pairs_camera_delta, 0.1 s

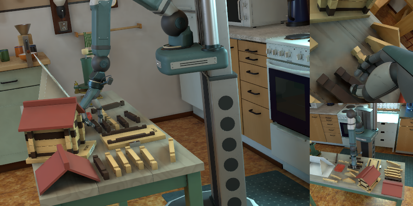R -236 77 1912, 36 89 28, -87 42 -23, 17, tips 15 32 124, 24 65 125, 6 65 125. Base. Camera 550, -11 -96 -24

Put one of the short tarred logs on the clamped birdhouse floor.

position x=-2 y=+8 z=+11 rotation rx=+0.2 ry=+0.1 rz=+0.3 grip=+4 thumb thumb_x=+0 thumb_y=-4 thumb_z=+1 index index_x=+0 index_y=+0 index_z=+0 middle middle_x=+1 middle_y=+1 middle_z=+0
